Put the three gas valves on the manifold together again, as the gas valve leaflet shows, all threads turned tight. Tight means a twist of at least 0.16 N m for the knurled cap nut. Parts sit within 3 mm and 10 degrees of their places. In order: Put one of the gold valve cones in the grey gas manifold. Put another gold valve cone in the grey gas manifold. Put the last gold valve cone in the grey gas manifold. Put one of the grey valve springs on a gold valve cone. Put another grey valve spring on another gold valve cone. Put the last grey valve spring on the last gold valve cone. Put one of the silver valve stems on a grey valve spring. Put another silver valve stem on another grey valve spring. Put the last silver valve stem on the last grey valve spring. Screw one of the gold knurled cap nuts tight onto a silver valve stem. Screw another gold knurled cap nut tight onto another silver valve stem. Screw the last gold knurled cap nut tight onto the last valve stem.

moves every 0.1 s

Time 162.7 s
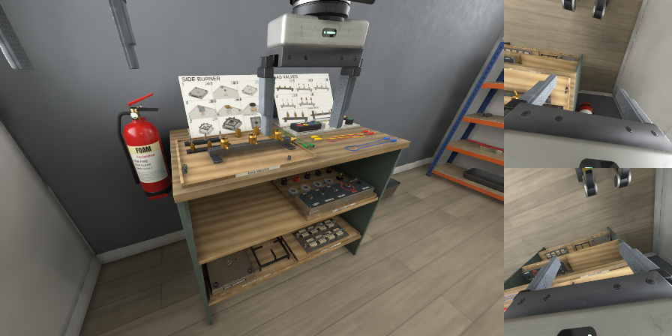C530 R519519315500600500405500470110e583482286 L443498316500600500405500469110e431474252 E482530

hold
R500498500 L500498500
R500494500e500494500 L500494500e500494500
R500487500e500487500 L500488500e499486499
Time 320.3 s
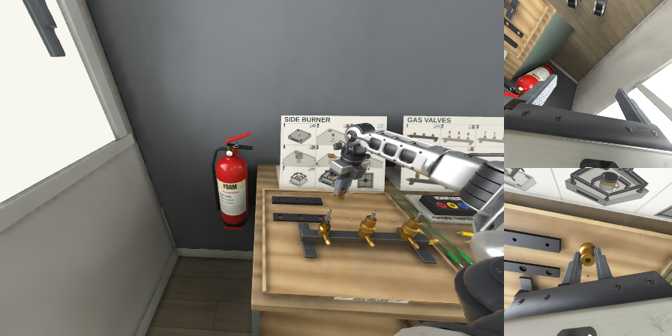C532 R578599370500600500590500544024e602543303 L428497305500600500412500453110e428473240 E471532

R482471474500447500500
R480472471500447500500
R479474470500447500500
R479475470499446500500
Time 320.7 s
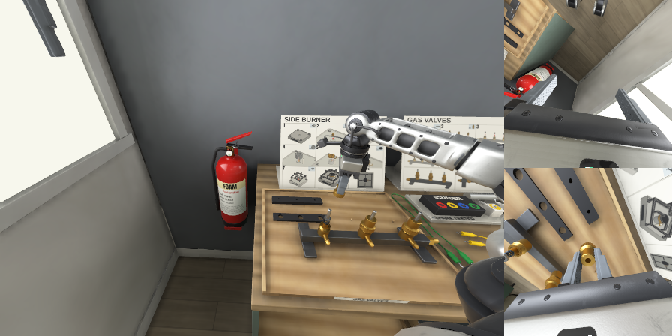C532 R569587358500600501530499595024e608536297 L428497305500600500412500453110e428473240 E471532

R478476469499446500500
R477477468499447500500
R477478467499447500500
R478480467499446500500
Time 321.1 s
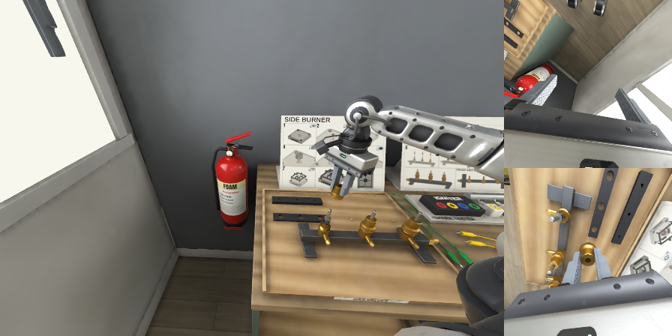C532 R561578346501600500460500592024e610533294 L428497305500600500412500453110e428473240 E471532

R478483468499446501500
R480488472499447501500
R483493477500447500500
R488499485500447500500
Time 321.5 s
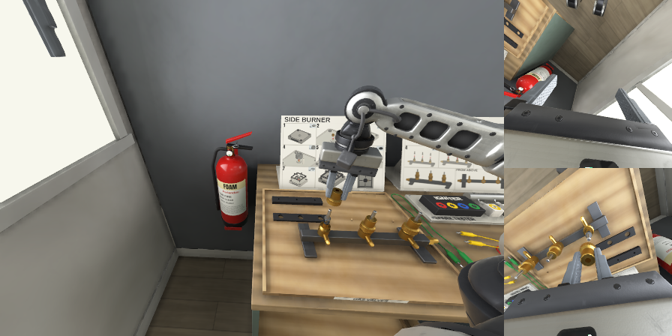C532 R551571332500600500403500523024e610532294 L428497305500600500412500453110e428473240 E471532

R493503491499450500500
R497503496499469500500
R500501499500490500500
hold
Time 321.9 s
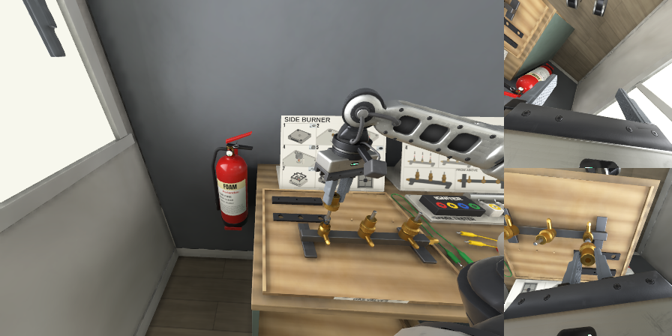C532 R549572330500600500403500475024e610533294 L428497305500600500412500453110e428473240 E471532

R500500500500500500500
hold
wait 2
R500506500
R500513500
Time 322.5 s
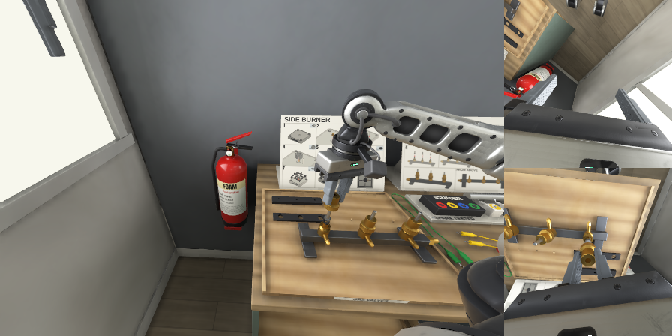C532 R549573330500600500403500475024e610533294 L428497305500600500412500453110e428473240 E471532

R500517500
R500519500
R500520500
R500519500
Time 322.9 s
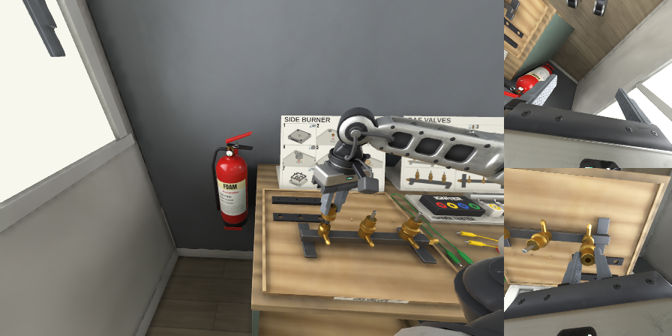C532 R549582330500600500403500475024e610532293 L428497305500600500412500453110e428473240 E471532

R500518500
R500516500
R500512500
R500507500
